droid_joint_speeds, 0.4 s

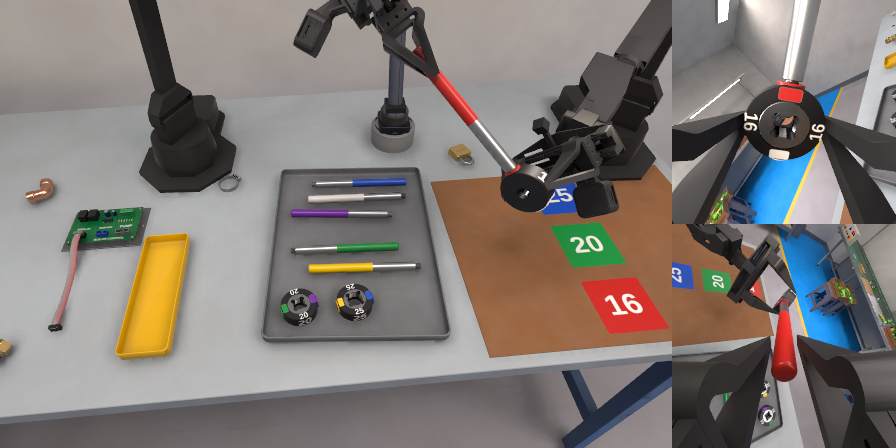R joints 62 6 69 -14 56 151, 343 -18 370, 53 57 -63, 81 -13 57, 24. L joints 43 4 122 1 -38 131, 443 110 257, 73 -68 4, -43 -51 -74, 59. Camera 839 -132 647, -67 -1 -75, 2 100 -2

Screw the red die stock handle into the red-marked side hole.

[0.00, 0.00, 0.00, -0.02, -0.05, -1.48, 0.27, 0.00, 0.00, 0.00, 0.00, 0.00, 0.00, 0.25]
